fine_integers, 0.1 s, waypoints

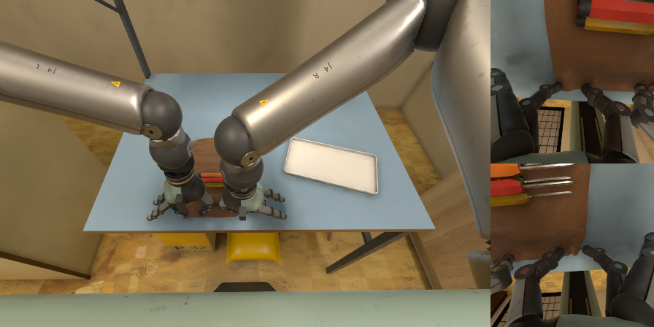R 364 2 18, 9 -1 -100, -1 -100 1, 28, tips 0 -22 144, 23 103 129, 0 24 147, -23 103 129. L 359 135 18, -12 0 -99, 0 -100 0, 29, tips 0 23 145, 23 -101 131, 0 -23 147, -23 -103 129. Base. Camera 126 0 572, 57 -1 -82, -1 -100 0
36370,246,1805,31317,-89,1447,2774,0,-2186,14438,2303,10262,12895,0,2358,14679,-2303,10280,12896,35900,13547,1831,-31331,67,1945,2863,0,2344,14470,2303,-10050,13109,0,-2290,14659,-2303,-10301,12885,0,0,0

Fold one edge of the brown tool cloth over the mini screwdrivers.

36365,232,1538,31401,-108,1367,1756,0,-1785,14538,2303,10271,12886,0,1759,14680,-2303,10289,12888,35876,13512,1640,-31386,99,1882,1935,0,1939,14474,2303,-10251,12909,0,-1786,14659,-2303,-10302,12904,-1,13,7
